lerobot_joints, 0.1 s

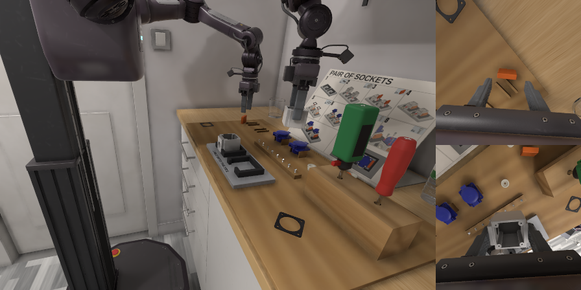R joints 123 29 -132 94 -68 28 -5, 516 -199 173, -4 -4 -100, -44 -90 6, 62. L joints 103 30 -122 81 -67 15 97, 558 198 78, 0 0 -100, 70 72 -1, 58. Torso joints 814. Base. Camera 157 -675 317, 28 87 -41, 96 -28 5
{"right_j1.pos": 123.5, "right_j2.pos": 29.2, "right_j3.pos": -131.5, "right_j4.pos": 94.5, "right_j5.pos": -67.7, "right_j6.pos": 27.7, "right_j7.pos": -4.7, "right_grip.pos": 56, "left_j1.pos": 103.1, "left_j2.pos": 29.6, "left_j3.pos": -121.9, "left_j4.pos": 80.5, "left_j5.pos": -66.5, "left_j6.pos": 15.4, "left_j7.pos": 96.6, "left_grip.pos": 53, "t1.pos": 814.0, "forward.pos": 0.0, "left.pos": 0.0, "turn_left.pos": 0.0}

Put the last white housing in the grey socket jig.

{"right_j1.pos": 124.2, "right_j2.pos": 28.5, "right_j3.pos": -130.8, "right_j4.pos": 96.2, "right_j5.pos": -68.4, "right_j6.pos": 28.3, "right_j7.pos": -21.2, "right_grip.pos": 48, "left_j1.pos": 103.1, "left_j2.pos": 29.6, "left_j3.pos": -121.9, "left_j4.pos": 80.5, "left_j5.pos": -66.5, "left_j6.pos": 15.4, "left_j7.pos": 96.7, "left_grip.pos": 53, "t1.pos": 813.8, "forward.pos": 0.1, "left.pos": 0.1, "turn_left.pos": 0.0}
